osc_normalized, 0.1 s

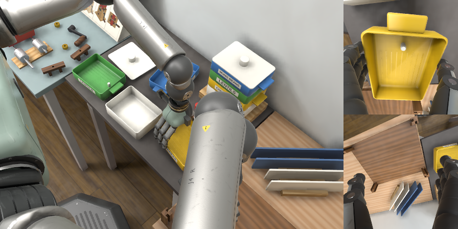R 449 -292 302, 0 0 -100, 0 100 0, 126, tips 0 -75 145, 23 74 147, 0 74 147, -23 74 147. L 513 -6 79, 0 0 -100, 99 14 0, 124, tips 0 75 145, 23 -66 147, 0 -66 147, -23 -66 147. Base. Camera 217 -479 1028, 27 47 -84, 88 -47 2

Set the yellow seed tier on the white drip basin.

[0.000, 0.000, 0.000, 0.000, 0.000, 0.000, -1.00, 0.000, 0.000, 0.000, 0.000, 0.000, 0.000, 0.000, 0.000, 0.000, 0.000, 0.000, 0.000, -0.011, 0.019, 0.066, -0.006, -0.002, -0.106, -0.72, 0.000, 0.000, 0.000, 0.000, -0.008, 0.004, 0.000, 0.000, 0.000, 0.000, 0.000, 0.000, 0.000, 0.000, 0.000]
